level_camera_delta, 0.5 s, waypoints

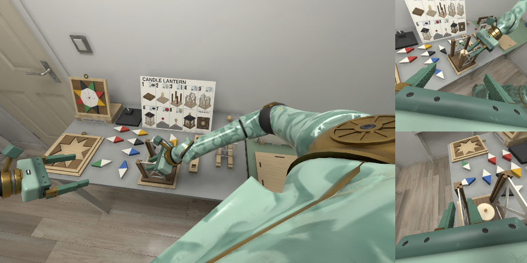R -194 593 336, -78 62 10, 13 0 99, 28. L -375 460 242, 60 58 56, 68 1 -73, 110. Base. Head -38 49. Camera 1544, 0 76 66, 100 0 0

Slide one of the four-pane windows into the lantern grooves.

R506460503499501500500 L500500500500500500500 B500500500 E501500
